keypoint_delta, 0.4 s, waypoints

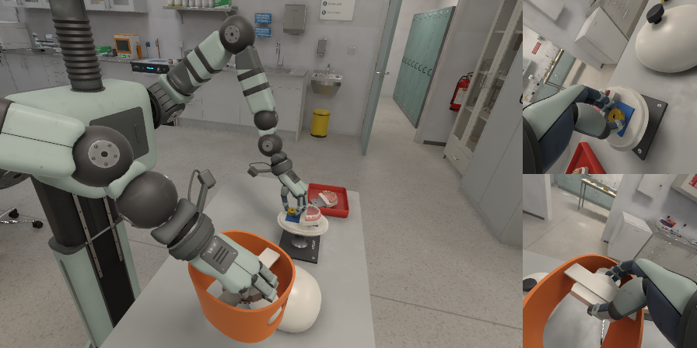R -3 347 300, 24 90 35, 82 0 -57, 54, tips 14 6 104, 21 73 105, 5 71 105, -8 37 47. L 109 473 667, 0 100 1, -81 0 59, 18, tips 14 -25 104, 19 -55 105, 4 -56 105, -8 -36 47. Base. Camera 1448, 2 47 88, 100 -4 0

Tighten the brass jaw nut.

R500499501512500490487500508t502529495i498486499m501487497r500500500 L501499505530499499472499497t499481493i499511497m500511496r500501501 B500500500
